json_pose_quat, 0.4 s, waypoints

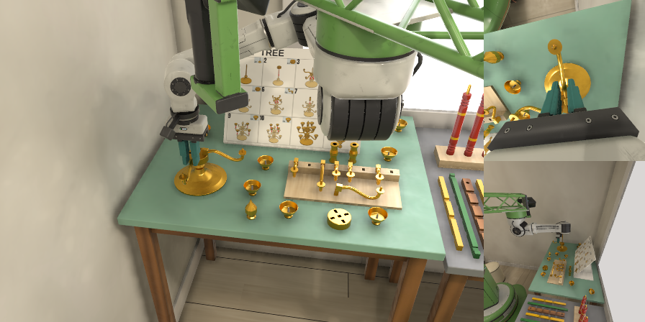R 763 138 112, 0 0 -100, 63 78 0, 17. Base. Camera -120 425 765, 73 -36 -59, -47 -88 -4
{"arm": {"position": [0.763, 0.138, 0.112], "rotation": [0.001, 0.335, 0.942, 0.002], "gripper": 0.017}, "base": [0.000, 0.000, 0.000]}

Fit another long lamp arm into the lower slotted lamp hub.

{"arm": {"position": [0.724, 0.092, 0.152], "rotation": [0.005, 0.335, 0.942, 0.000]}}
